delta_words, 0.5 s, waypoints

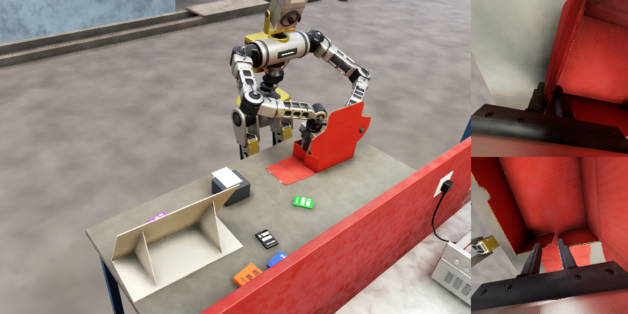R 356 1031 1492, -8 99 13, 50 16 -85, 32. L 528 1070 1646, -16 96 22, -83 -1 -56, 22. Base. Camera 1117, 2 59 81, 100 -3 0

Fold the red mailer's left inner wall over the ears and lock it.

R left 1 down 9 near 1 tipaway 0 open 2 L right 3 down 15 away 6 tipaway 4 tipleft 2 close 22 B500500500
